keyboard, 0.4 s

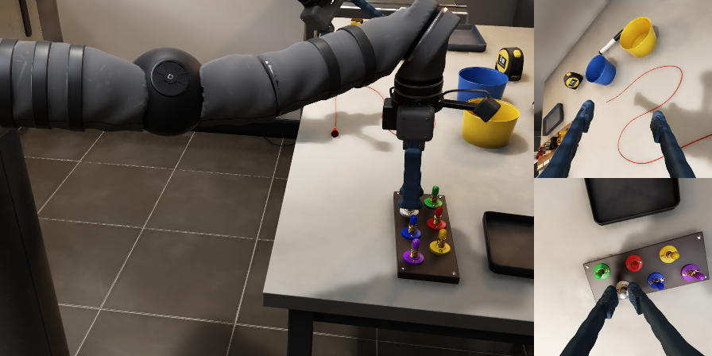R 221 502 765, 8 100 2, -24 4 -97, 16. L 214 412 1144, 73 67 11, -52 65 -55, 90. Camera 547, 1 53 85, 100 -1 0

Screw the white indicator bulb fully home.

R> k3 q36 l1
